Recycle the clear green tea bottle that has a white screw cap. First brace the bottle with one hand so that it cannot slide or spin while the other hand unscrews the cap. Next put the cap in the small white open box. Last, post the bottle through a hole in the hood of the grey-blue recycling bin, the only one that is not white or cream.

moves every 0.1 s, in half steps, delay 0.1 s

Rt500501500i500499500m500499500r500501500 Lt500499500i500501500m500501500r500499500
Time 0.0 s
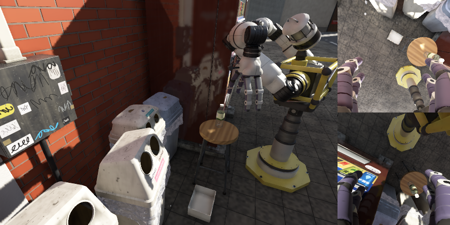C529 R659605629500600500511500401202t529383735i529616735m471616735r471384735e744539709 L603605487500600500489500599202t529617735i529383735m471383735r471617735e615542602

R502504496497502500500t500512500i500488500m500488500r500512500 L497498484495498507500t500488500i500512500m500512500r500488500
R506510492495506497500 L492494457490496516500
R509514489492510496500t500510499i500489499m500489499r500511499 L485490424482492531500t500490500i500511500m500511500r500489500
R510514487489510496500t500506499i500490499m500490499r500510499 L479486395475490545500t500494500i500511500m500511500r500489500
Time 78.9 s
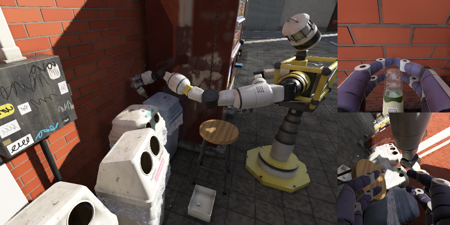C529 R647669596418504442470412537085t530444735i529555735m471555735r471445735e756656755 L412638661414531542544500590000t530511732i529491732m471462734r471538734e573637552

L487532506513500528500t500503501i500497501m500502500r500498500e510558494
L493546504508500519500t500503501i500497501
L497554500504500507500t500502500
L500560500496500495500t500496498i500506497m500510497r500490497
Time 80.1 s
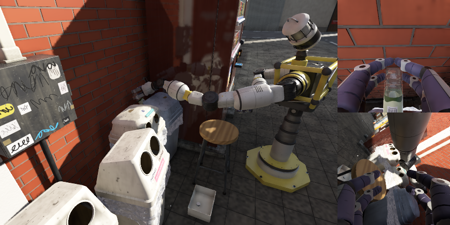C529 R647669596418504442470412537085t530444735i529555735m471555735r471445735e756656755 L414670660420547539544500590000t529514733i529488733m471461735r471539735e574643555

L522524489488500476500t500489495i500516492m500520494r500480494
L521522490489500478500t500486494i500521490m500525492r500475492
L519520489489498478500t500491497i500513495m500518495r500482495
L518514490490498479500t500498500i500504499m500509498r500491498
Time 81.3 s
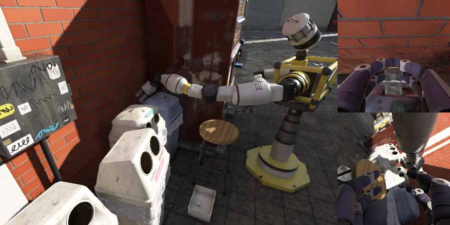C529 R647669596418504442470412537085t530444735i529555735m471555735r471445735e756656755 L425681655440574529544500590000t530511732i529491732m471462734r471538734e574632567

Lt500503502i500496502m500502500r500498500
Lt500503501
Lm500503499r500497499
Lt500495498i500507497m500511497r500489497
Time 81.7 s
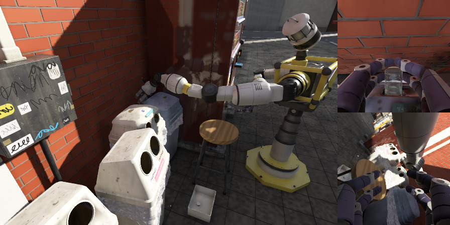C529 R647669596418504442470412537085t530444735i529555735m471555735r471445735e756656755 L425681655440574529543500590000t530514733i529488733m471461735r471539735e574632567

Lt500488495i500516492m500520494r500479494
Lt500486494i500520490m500525492r500475492
Lt500492497i500512495m500518495r500482495
Lt500499499i500503499m500509498r500492498
Lt500504501i500497502m500502500r500498500
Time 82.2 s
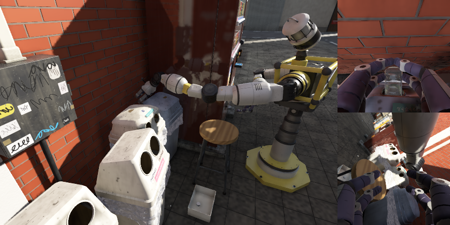C529 R647669596418504442470412537085t530444735i529555735m471555735r471445735e756656755 L425681655440574529543500590000t530511732i529491732m471462734r471537734e574632567

Li500497501
Lm500503499r500497499
Lt500497499i500503499m500508498r500493498
Lt500490496i500513494m500517495r500483495
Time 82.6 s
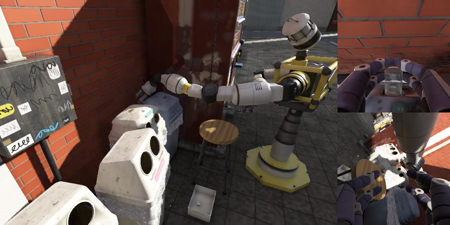C529 R647669596418504442470412537085t530444735i529555735m471555735r471445735e756656755 L425681655440574529543500590001t530514733i529488733m471461735r471539735e574632567

Lt500485494i500521490m500525492r500475492
Lt500489496i500516493m500521494r500479494
Lt500495498i500508496m500514496r500486496
Lt500503500i500500499m500510498r500491498
Lt500522502i500479502m500499499r500501499
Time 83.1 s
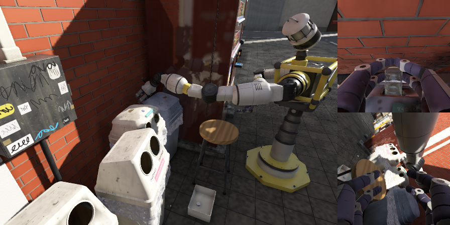C529 R647669596418504442470412537085t530444735i529555735m471555735r471445735e756656755 L425681655440574529543500590000t530511732i529490732m471462734r471538734e574632567

Lt500531502i500461503m500489500r500511500
Lt500536502i500459503m500486501r500513501
Lt500523500m500487501r500513501
Li500489500m500494501r500506501
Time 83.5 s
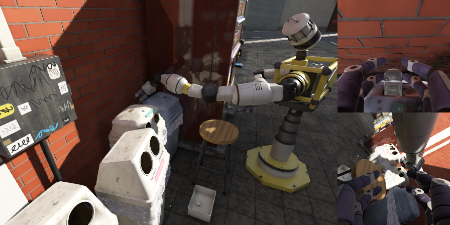C529 R647669596418504442470412537085t530444735i529555735m471555735r471445735e756656755 L425681655440574529543500590060t530542735i529457735m471454734r471546734e574632567

Lt500503500i500498500m500499500r500502500
hold
Lt500499500
hold
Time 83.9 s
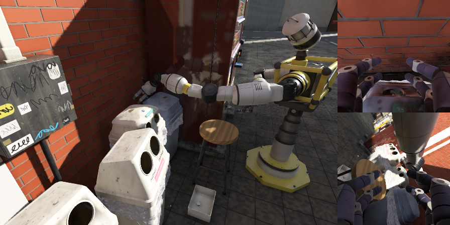C529 R647669596418504442470412537085t530444735i529555735m471555735r471445735e756656755 L425681655440574529543500590081t530554734i529447735m471448735r471552735e574632567

hold
Lt500499500i500501499
hold
hold
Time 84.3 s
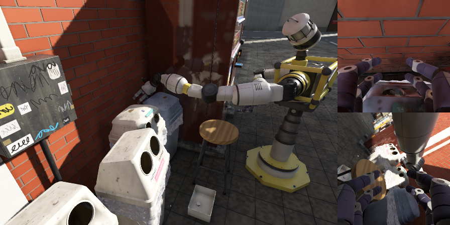C529 R647669596418504442470412537085t530444735i529555735m471555735r471445735e756656755 L425681655440574529543500590079t529552734i529448735m471448735r471552735e574632567

hold
L507482496501500502500
L515460493
L524436485503500503500e493496436
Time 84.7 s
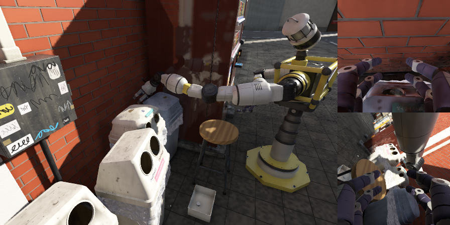C529 R647669596418504442470412537085t530444735i529555735m471555735r471445735e756656755 L425679655439574529543500590079t529552734i529448734m471448735r471552735e574633565

L533422483502502506500e489494423
L540418476502502506500e492496423
L543418479504502505500e494490431
L544418478504502502500
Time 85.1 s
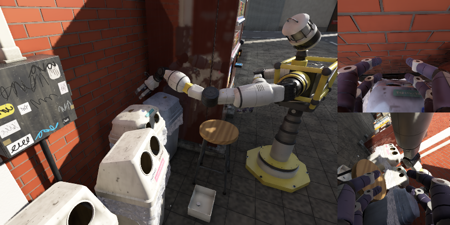C529 R647669596419504442470412537085t530444735i529555735m471555735r471445735e756656755 L432663651435570530543501590079t529552734i529448734m471448735r471552735e572632549

L547422476504502502500
L550424476503502503500
L550426476503502503500
L546430477e502478456
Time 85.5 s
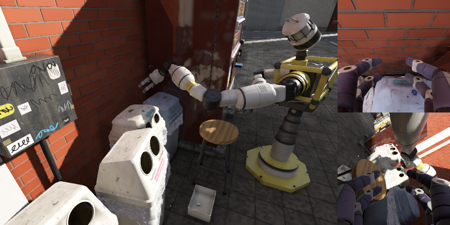C529 R647669596419504442470412537085t530444735i529555735m471555735r471445735e756656755 L443646646432566532543501590079t529552734i529448734m471448735r471552735e572630535

L540440479501502502500
L531454484
L522468489
L510482494
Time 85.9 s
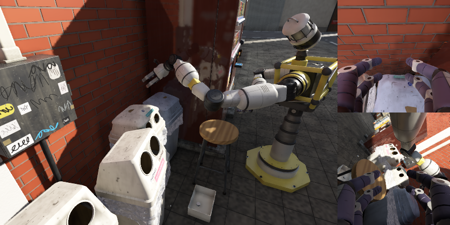C529 R647669596419504442470412537085t530444735i529555735m471555735r471445735e756656755 L452632641431564533543501590079t529552734i529448734m471448735r471552735e572627526

L504494499502500499500
hold
hold
hold
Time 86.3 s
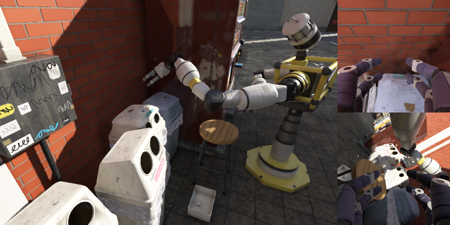C529 R647669596418504442470412537085t530444735i529555735m471555735r471445735e756656755 L453630641431564534543500590079t529552734i529448734m471448735r471552735e572627525

hold
hold
hold
hold
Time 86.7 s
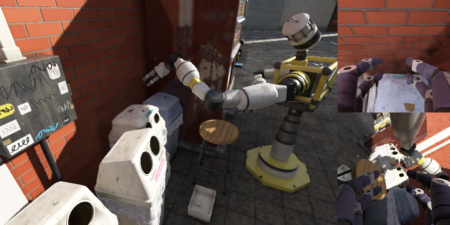C529 R647669596418504442470412537085t530444735i529555735m471555735r471445735e756656755 L453630641431564534544500590079t529552734i529448734m471448735r471552735e572627525

hold
hold
hold
hold
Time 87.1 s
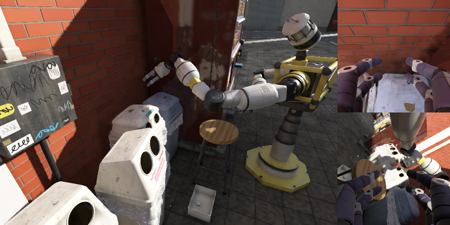C529 R647669596418504442470412537085t530444735i529555735m471555735r471445735e756656755 L453630641431564534544500590079t529552734i529448734m471448735r471552735e572627525

done
